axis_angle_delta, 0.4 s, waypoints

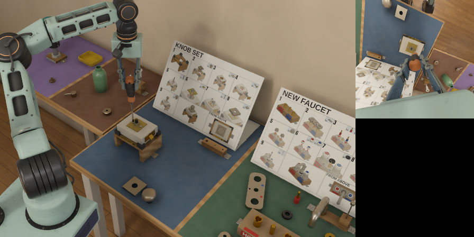R 510 18 1097, -1 1 -100, -39 92 1, 31. Base. Camera -475 -615 1963, 68 31 -66, 42 -91 1

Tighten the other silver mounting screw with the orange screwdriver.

position: 0.1 0.2 -0.1; rotation: -0.01 0.01 -1.00 20.2; gripper: 0.0
